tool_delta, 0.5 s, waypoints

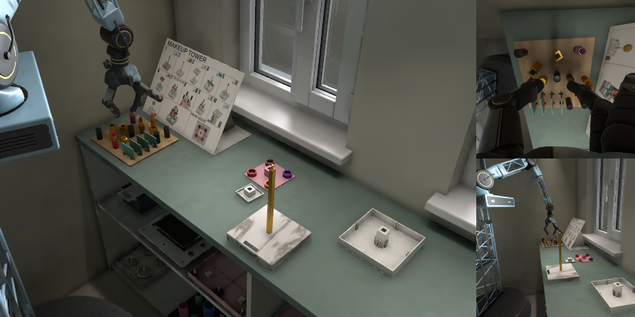R -397 890 1502, -4 100 2, 76 2 65, 44, tips 0 -35 176, 30 123 158, 0 32 178, -30 123 158. Base. Camera 1009, 0 59 80, 100 0 0

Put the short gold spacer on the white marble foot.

R541510513499501512501t500500500i500503498m500500500r500503498 B500500500
